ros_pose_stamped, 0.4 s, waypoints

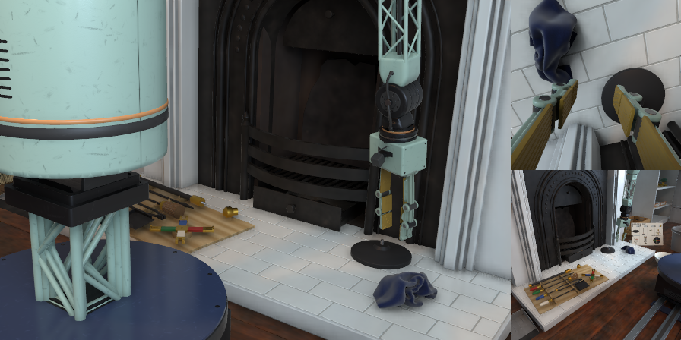R 801 -238 201, 14 -2 -99, 41 91 4, 61. Base. Camera -618 -772 794, 79 54 -30, 57 -82 3
pose: {position: {x: 0.8014, y: -0.2381, z: 0.2007}, orientation: {x: 0.210, y: 0.975, z: 0.003, w: 0.069}}
gripper: {position: 0.0606}
base: {forward: 0.0000, left: 0.0000, turn_left: 0.000}

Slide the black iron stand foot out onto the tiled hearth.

pose: {position: {x: 0.8135, y: -0.2273, z: 0.1998}, orientation: {x: 0.413, y: 0.903, z: 0.096, w: 0.073}}
gripper: {position: 0.0575}
base: {forward: 0.0001, left: -0.0001, turn_left: 0.000}
